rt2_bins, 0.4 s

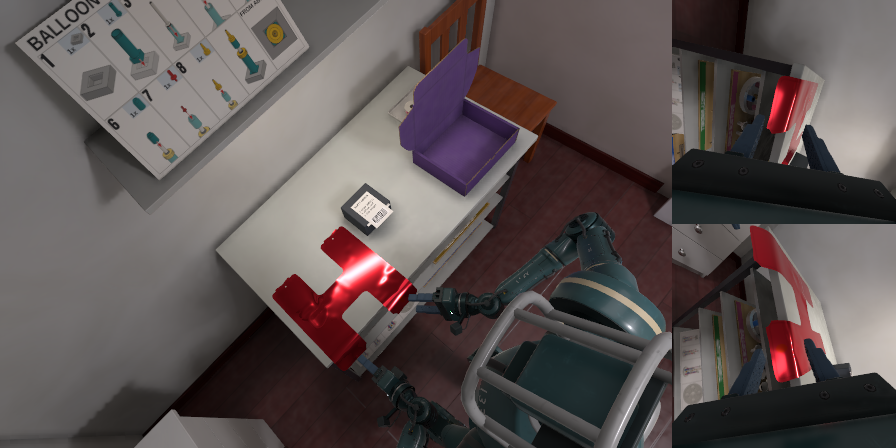R 390 -74 18, 78 52 -34, 40 0 92, 55. L 381 151 19, 91 4 -41, 41 0 91, 54. Base. Camera 163 152 1247, 43 -19 -88, -70 -68 -20

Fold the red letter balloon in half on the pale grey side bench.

0 129 128 115 128 116 129 92 132 126 116 128 115 130 89 128 128 128
